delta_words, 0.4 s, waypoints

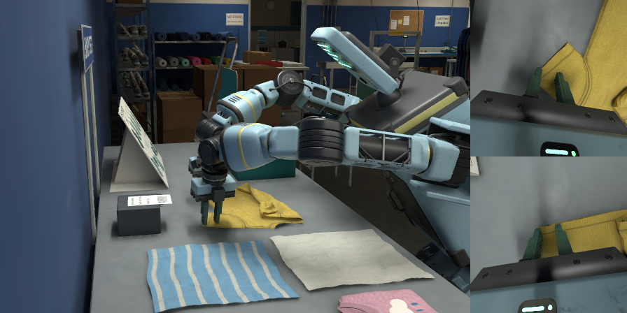R -95 499 1537, -10 97 24, 91 -1 42, 25. L -66 500 1294, -9 98 18, 91 1 42, 25. Base. Camera 515, 0 24 97, 100 0 0

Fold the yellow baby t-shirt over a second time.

R right 1 down 4 away 1 tipaway 0 L left 1 down 3 away 1 open 1 B500500500
